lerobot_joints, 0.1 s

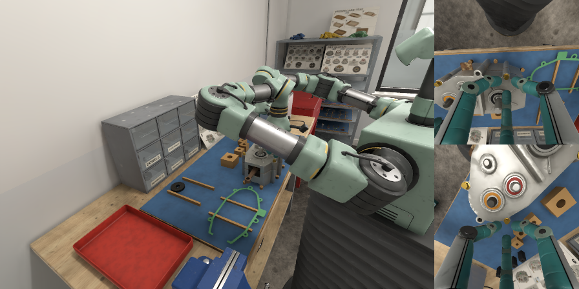R joints 100 11 -83 75 -128 126 167, 543 -22 160, 0 0 -100, 83 55 0, 21, tips 0 -18 147, 16 9 147, -16 9 147. L joints 113 29 -94 122 -101 104 -161, 372 90 161, 0 0 -100, -77 64 0, 21, tips 0 18 146, 16 -9 147, -17 -9 147. Torso joints 353. Base. Camera -47 655 567, 72 -51 -47, -60 -80 -6
{"right_j1.pos": 99.5, "right_j2.pos": 11.1, "right_j3.pos": -82.5, "right_j4.pos": 75.4, "right_j5.pos": -128.1, "right_j6.pos": 126.5, "right_j7.pos": 167.4, "right_grip.pos": 15, "right_thumb_x.pos": 0.0, "right_thumb_y.pos": -18.3, "right_thumb_z.pos": 146.6, "right_index_x.pos": 15.9, "right_index_y.pos": 9.1, "right_index_z.pos": 146.6, "right_middle_x.pos": -16.2, "right_middle_y.pos": 9.3, "right_middle_z.pos": 146.6, "left_j1.pos": 113.4, "left_j2.pos": 29.1, "left_j3.pos": -93.7, "left_j4.pos": 122.4, "left_j5.pos": -101.2, "left_j6.pos": 103.7, "left_j7.pos": -160.7, "left_grip.pos": 15, "left_thumb_x.pos": 0.0, "left_thumb_y.pos": 18.2, "left_thumb_z.pos": 146.2, "left_index_x.pos": 16.2, "left_index_y.pos": -9.0, "left_index_z.pos": 146.9, "left_middle_x.pos": -16.5, "left_middle_y.pos": -9.5, "left_middle_z.pos": 146.7, "t1.pos": 353.0, "forward.pos": 0.0, "left.pos": 0.0, "turn_left.pos": 0.0}

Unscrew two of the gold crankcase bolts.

{"right_j1.pos": 97.0, "right_j2.pos": 11.9, "right_j3.pos": -82.1, "right_j4.pos": 77.4, "right_j5.pos": -129.1, "right_j6.pos": 124.6, "right_j7.pos": 169.3, "right_grip.pos": 15, "right_thumb_x.pos": 0.0, "right_thumb_y.pos": -18.4, "right_thumb_z.pos": 146.6, "right_index_x.pos": 16.1, "right_index_y.pos": 8.8, "right_index_z.pos": 147.0, "right_middle_x.pos": -16.3, "right_middle_y.pos": 8.9, "right_middle_z.pos": 147.0, "left_j1.pos": 111.2, "left_j2.pos": 29.0, "left_j3.pos": -94.7, "left_j4.pos": 123.9, "left_j5.pos": -103.3, "left_j6.pos": 101.9, "left_j7.pos": -158.4, "left_grip.pos": 15, "left_thumb_x.pos": 0.0, "left_thumb_y.pos": 18.2, "left_thumb_z.pos": 146.2, "left_index_x.pos": 16.3, "left_index_y.pos": -9.2, "left_index_z.pos": 146.1, "left_middle_x.pos": -16.3, "left_middle_y.pos": -9.1, "left_middle_z.pos": 146.1, "t1.pos": 353.0, "forward.pos": 0.0, "left.pos": -0.1, "turn_left.pos": 0.0}
